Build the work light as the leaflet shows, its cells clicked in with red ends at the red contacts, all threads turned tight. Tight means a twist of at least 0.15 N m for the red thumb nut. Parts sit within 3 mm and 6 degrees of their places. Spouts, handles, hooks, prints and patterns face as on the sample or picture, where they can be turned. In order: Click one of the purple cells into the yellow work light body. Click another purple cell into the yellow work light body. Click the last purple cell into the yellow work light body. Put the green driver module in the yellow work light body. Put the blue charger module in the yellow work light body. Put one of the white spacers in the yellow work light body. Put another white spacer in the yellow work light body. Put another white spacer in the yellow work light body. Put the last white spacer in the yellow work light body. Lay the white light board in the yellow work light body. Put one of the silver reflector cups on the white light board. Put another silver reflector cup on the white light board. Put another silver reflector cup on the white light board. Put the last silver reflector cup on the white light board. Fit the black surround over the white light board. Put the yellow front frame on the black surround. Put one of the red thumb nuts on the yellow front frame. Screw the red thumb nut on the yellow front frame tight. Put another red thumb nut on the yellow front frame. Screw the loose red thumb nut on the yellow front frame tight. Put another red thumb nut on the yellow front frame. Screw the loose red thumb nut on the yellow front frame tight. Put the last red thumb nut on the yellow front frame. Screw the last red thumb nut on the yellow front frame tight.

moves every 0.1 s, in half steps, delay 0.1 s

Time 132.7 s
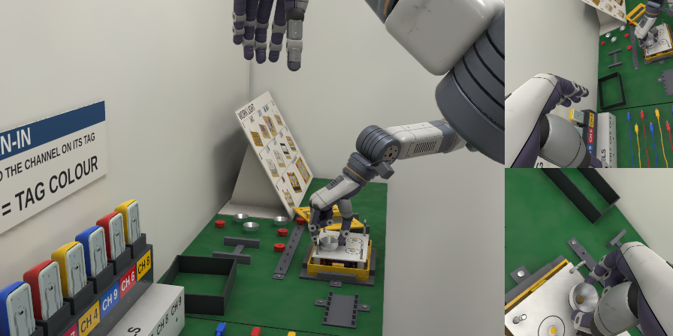C515 R540622559503600499401502486021t515521625i515570625m507544564r490542558l478542552e630569613 L509519447500600500523500403096t515512623i521394624m504394625r487393622l472396602e551518370

Rt500496500i500504500
Rt500496500
Rm500500502r500500501l500499501
Rt500499500i500502500m500499505r500500503l500499504
Rm500499507r500499504
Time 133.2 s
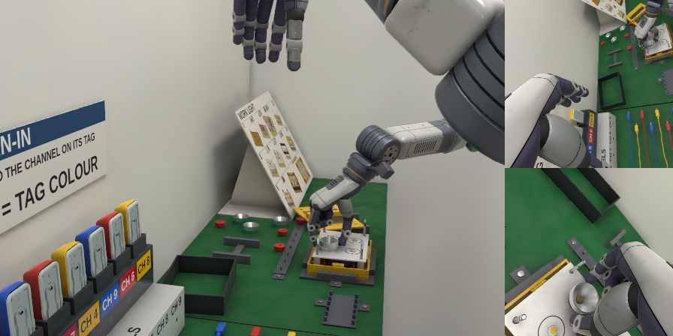C515 R540622559503600499401502486028t515517625i515574625m507544564r490542558l478541552e630569613 L509519447500600500523500403096t515512623i521394624m504394625r487393622l472396602e551518370

Rm500500506l500500503
Rm500500505r500500502
Rr500500502l500500502
Rr500500502
Rr500500502
